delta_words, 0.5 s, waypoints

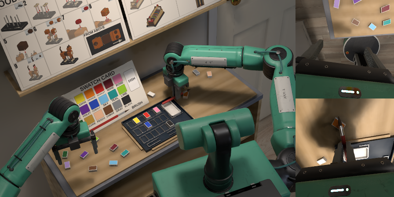R 12 1281 1331, 0 100 0, 55 0 -84, 9. L -326 1164 952, 0 100 0, 95 0 32, 110. Base. Camera 1331, -6 70 72, 100 8 0

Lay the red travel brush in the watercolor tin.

R left 44 up 1 near 144 tipaway 0 close 3 L right 0 B500500500
